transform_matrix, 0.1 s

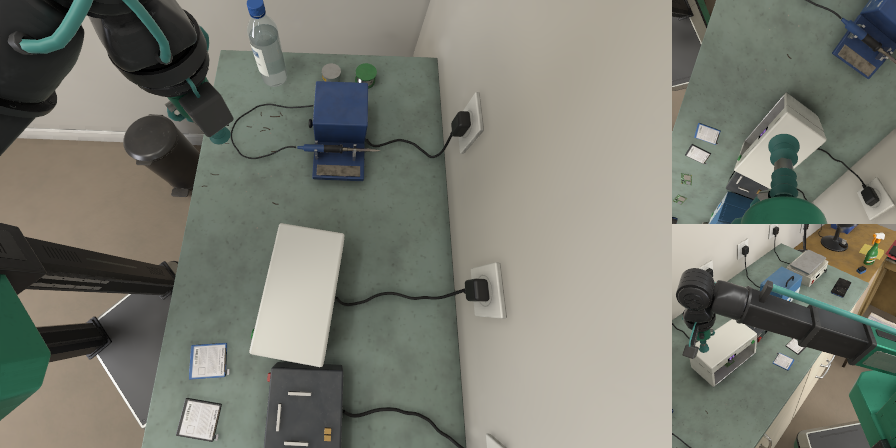R 165 697 312, 0 0 -100, 0 100 0, 40. Camera 400 668 600, -20 19 -96, 68 74 0
matrix: -1.000 0.000 0.000 0.165 0.000 1.000 0.000 0.697 0.000 0.000 -1.000 0.312; gripper: 0.040

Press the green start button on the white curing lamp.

stay
